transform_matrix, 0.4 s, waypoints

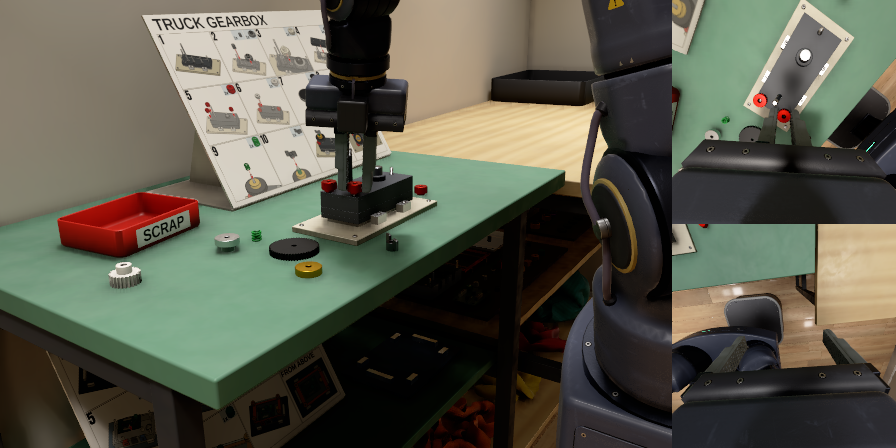R 266 -276 217, 0 0 -100, 0 -100 0, 110. L 446 85 68, 16 -14 -98, -87 -49 -7, 18. Camera -22 703 263, 60 -74 -31, -78 -62 -3
right matrix: 1.000 0.000 -0.002 0.266 0.000 -1.000 0.001 -0.276 -0.002 -0.001 -1.000 0.217; gripper: 0.110
left matrix: 0.466 -0.871 0.155 0.446 -0.863 -0.487 -0.137 0.085 0.195 -0.070 -0.978 0.068; gripper: 0.018

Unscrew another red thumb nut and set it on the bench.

right matrix: 1.000 0.000 -0.001 0.266 0.000 -1.000 0.000 -0.276 -0.001 0.000 -1.000 0.217
left matrix: 0.022 -0.987 0.160 0.446 -0.990 -0.044 -0.133 0.085 0.139 -0.155 -0.978 0.067; gripper: 0.033
